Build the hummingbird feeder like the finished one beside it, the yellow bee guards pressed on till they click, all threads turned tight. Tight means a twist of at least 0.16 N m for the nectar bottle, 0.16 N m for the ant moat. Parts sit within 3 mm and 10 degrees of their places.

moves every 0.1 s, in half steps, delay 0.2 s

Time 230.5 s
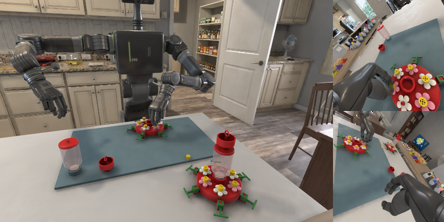C524 R389577411500600501589500454024t515527625i523566625m506567625r490540566l478539560e328516485 L486599439500600500551501586002t515463625i524447626m507444626r490460566l478461559e557567510

L502502502i499503498r500500497
L502504502t501493498l501499497
L503508504t501493497m500503498r500500497
L505514505t501492497i499504499m500504498r500500497l500500498
L505522505t501491496i499505498r500500497l500500498
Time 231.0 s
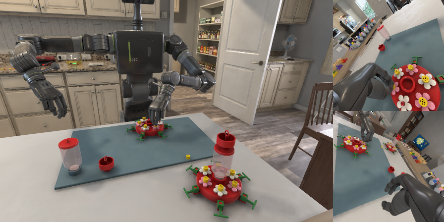C524 R389577411500600501589500454024t515527625i523566625m506567625r490540566l478539560e328515485 L486599439499600499551501586000t515458623i523449625m506445625r490460563l479460556e557567511

L505528507t502491496m500505497r500500497l500500498
L507532507r500500497l500499498
L507532507l500499498
Lt502491497m500506498r499499498l500499498
hold
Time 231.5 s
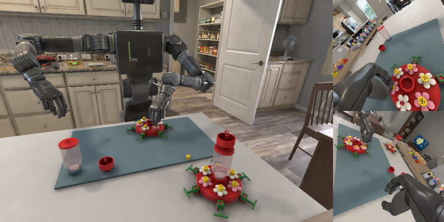C524 R389577412500600500589500454024t515527625i523566625m506567625r490540566l478539560e328515485 L486599439499600498551503586000t515458622i524449624m506444624r491460558l479459553e557567512

hold
L504512502502500498500t502492498i498504499m500505498
L502498500t501500500i500497500m500500499r500500502l500500501
L500492498500500500500t501511501i500489500m500493500r500501504l500501503
L502484498t500516502i501485501m500489501r500501508l501502507
L502466498i500487501m500490501r500500506
L507452493
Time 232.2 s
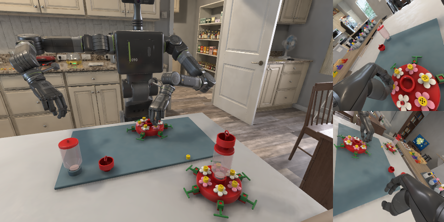C524 R389577411500600501589500454024t515527625i523566625m506567625r490540566l478539560e328516485 L486599439499600498551502586007t515463623i524442625m506440624r490460560l478460554e557567511

L528458467m500499500r500500502
L552476436r500500501l500500501
L571496412502500500500
L576508405
L577516403
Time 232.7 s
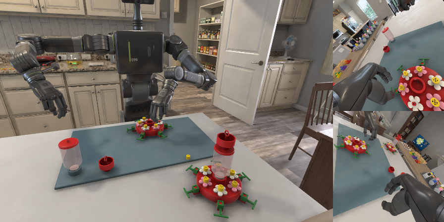C524 R389577411500600501589500454024t515527625i523566625m506567625r490540566l478539560e328516485 L493591431499600498551502586026t515474625i524432625m506433625r490460566l479461559e559561506

L577520403500500498500
L576520405
L576520407500500498500
L571524412
L560528425
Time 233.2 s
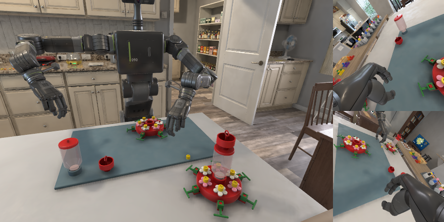C524 R389577411500600501589500454024t515527625i523566625m506567625r490540566l478539560e328516485 L511596407500600500551500586026t515474625i524432625m506433625r490460566l479461560e553555497

L540532451
L524532473
L509524491
hold
L502502502
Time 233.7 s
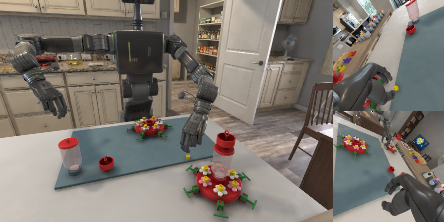C524 R389577411500600501589500454024t515527625i523566625m506567625r490540566l478539560e328516485 L521603393500600500551500586026t515474625i524432625m506433625r490460566l479461560e545552489

hold
hold
L500510504500502500500
L500522504
L500534504
L501534504
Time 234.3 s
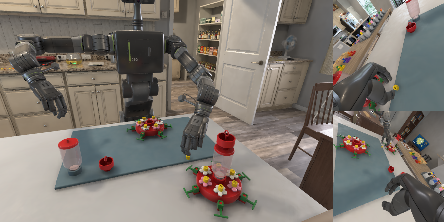C524 R389577411500600501589500454024t515527625i523566625m506567625r490540566l478539560e328516485 L522605393500600500552500585026t515474625i524432625m506433625r490460566l479461560e544553489

L501526504
L502516502
hold
hold
hold
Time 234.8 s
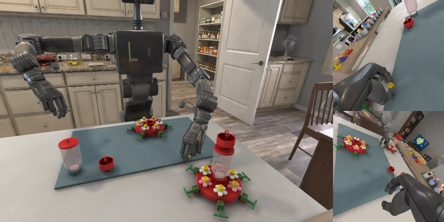C524 R389577411500600501589500454024t515527625i523566625m506567625r490540566l478539560e328516485 L522612393500600500552500585026t515474625i524432625m506433625r490460566l479461560e542554489

L502500502t500494500i500505500m500505500
hold
Lt500494500i500505500m500505500
Lt500492499i500505500m500505500
L500500502500500500500t500492499i500505500m500505500
Lt500492499i500506500m500506500
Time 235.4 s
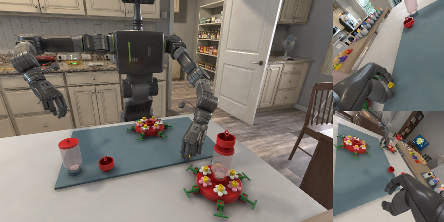C524 R389577411500600501589500454024t515527625i523566625m506567625r490540566l478539560e328515485 L522612393500600500552500585018t515471625i524438625m506438625r490460566l479461560e542554489

Lt500493500i500506500m500506500
Lt501499500i500501500m500506500
Lt501494498i499502499m500502499r500500499
L502502502t501490496i499504498m500502497r500500497l500500497
L501494504l501500497
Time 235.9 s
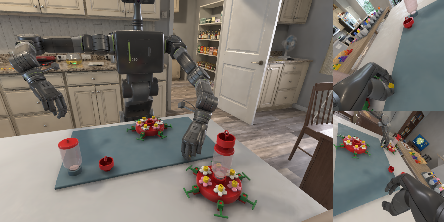C524 R389577411500600501589500454024t515527625i523566625m506567625r490540566l478539560e328516485 L521612393500600500552500585009t514467626i524443626m506445627r490460566l479461560e542554489

L499480506t501489497i499505498m500504498r500500497
L492466519r500500497l501499498
L481458540e548506532
L468460567r500500497l500500498
L457464585m499505498l500500498
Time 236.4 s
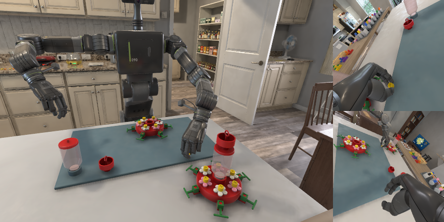C524 R389577411500600501589500454024t515527625i523566625m506567625r490540566l478539560e328516485 L520608395500600500552500585007t514465624i524443625m507444625r490460562l479460556e547555492

L450472597
L448474598r500499498l500499498
L445476600
L447476600
L447476600r500499499l500499499
